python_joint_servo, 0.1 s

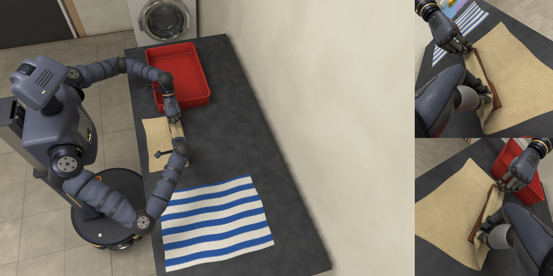R joints 63 42 -65 103 94 -70 -38, 480 -93 900, 0 -1 -100, -1 100 -1, 0, tips 13 42 124, 21 51 126, 3 52 125, -12 47 122, -27 49 109. L joints 56 42 -56 104 90 -75 -38, 477 104 900, 0 0 -100, -1 100 0, 0, tips 13 -41 125, 21 -51 126, 2 -50 125, -13 -47 122, -28 -49 110. Torso joints 660. Base. Camera 449 -771 2082, 13 52 -84, 97 -23 1
right.servo_j([1.097, 0.740, -1.138, 1.791, 1.638, -1.223, -0.670])
right.gripper.move(0.000)
right.move_thumb(0.013, 0.042, 0.124)
right.move_index(0.021, 0.051, 0.126)
right.move_middle(0.003, 0.052, 0.125)
right.move_ring(-0.012, 0.047, 0.122)
right.move_little(-0.027, 0.049, 0.109)
left.servo_j([0.972, 0.733, -0.973, 1.815, 1.572, -1.305, -0.664])
left.gripper.move(0.000)
left.move_thumb(0.013, -0.041, 0.125)
left.move_index(0.021, -0.051, 0.126)
left.move_middle(0.002, -0.050, 0.125)
left.move_ring(-0.013, -0.047, 0.122)
left.move_little(-0.028, -0.049, 0.110)
torso.move(0.660)
base.move(0.000, 0.000, 0.000)

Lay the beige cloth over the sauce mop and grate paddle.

right.servo_j([1.097, 0.744, -1.136, 1.798, 1.638, -1.224, -0.665])
right.move_thumb(0.019, 0.077, 0.105)
right.move_index(0.019, 0.031, 0.116)
right.move_middle(0.005, 0.041, 0.121)
right.move_ring(-0.013, 0.048, 0.122)
left.servo_j([0.972, 0.734, -0.972, 1.818, 1.572, -1.305, -0.662])
left.move_thumb(0.020, -0.079, 0.105)
left.move_index(0.019, -0.028, 0.115)
left.move_middle(0.005, -0.040, 0.120)
left.move_little(-0.027, -0.049, 0.110)
